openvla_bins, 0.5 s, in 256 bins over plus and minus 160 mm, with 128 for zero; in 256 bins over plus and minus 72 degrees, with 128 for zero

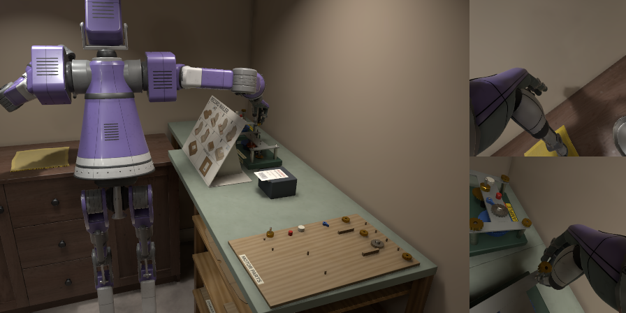R 115 -167 1886, -4 92 40, 56 -31 77, 19, tips 16 30 125, 24 64 125, 7 64 125, -10 43 56. L -763 -305 1848, -4 92 39, 27 39 -88, 96, tips 15 12 123, 21 -106 124, 4 -106 125, -13 -107 122. Base. Camera 725, 4 -92 -39

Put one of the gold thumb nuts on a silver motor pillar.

127 137 128 128 128 128 9 128 128 128 128 128 128 128 128 128 128 128 128 128 128 128 128 128 128 255 128 128 128 128 128 128 128 128 128 128 128 128 128 128 128
